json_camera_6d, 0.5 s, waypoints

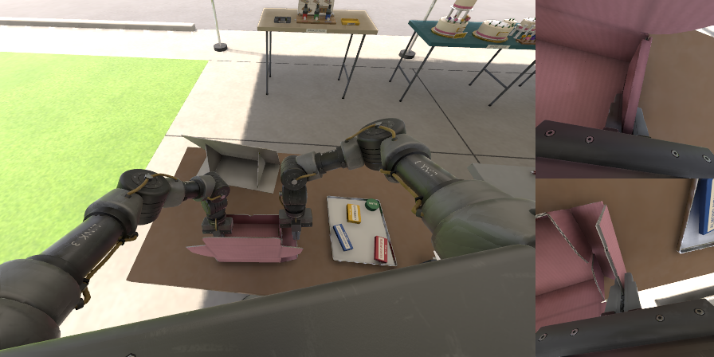R 107 214 735, 11 81 58, 99 -6 -11, 2. L -194 266 809, -1 87 50, -100 -1 0, 9. Base. Head -10 54. Camera 1615, 0 -59 -81
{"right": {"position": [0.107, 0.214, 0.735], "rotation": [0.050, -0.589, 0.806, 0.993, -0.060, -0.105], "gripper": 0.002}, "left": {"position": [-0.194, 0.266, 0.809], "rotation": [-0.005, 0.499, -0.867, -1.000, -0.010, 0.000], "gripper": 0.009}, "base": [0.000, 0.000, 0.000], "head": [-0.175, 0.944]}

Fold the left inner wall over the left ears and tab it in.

{"right": {"position": [0.035, 0.201, 0.717], "rotation": [0.112, -0.602, 0.791, 0.940, -0.194, -0.280], "gripper": 0.000}, "left": {"position": [-0.193, 0.267, 0.809], "rotation": [-0.007, 0.485, -0.875, -1.000, -0.005, 0.006], "gripper": 0.000}, "base": [0.000, 0.000, 0.000], "head": [-0.173, 0.943]}
